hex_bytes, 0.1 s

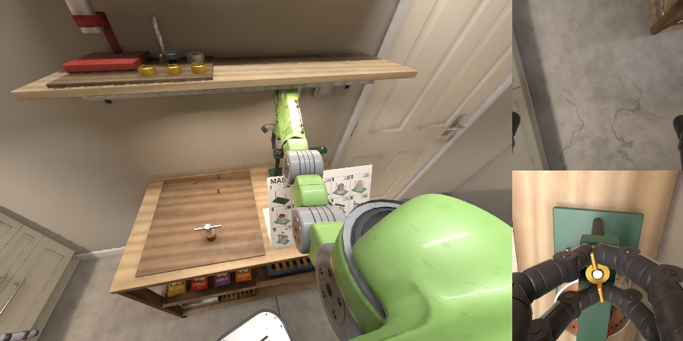R 109 495 648, 0 100 0, -28 0 96, 0, tips 18 -9 147, 18 4 146, -18 9 147, -18 -4 145. L -658 605 6, -18 96 21, 98 19 -3, 126, tips 18 74 147, 18 -74 147, -18 -74 147, -18 74 147. Base. Head -28 44. Camera 1561, 0 70 72, 100 0 0

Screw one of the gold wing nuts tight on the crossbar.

800800800804800909FFF800800800800804814800800800800800816800800800800800800000800800800800800800800800800800800800800800800800800
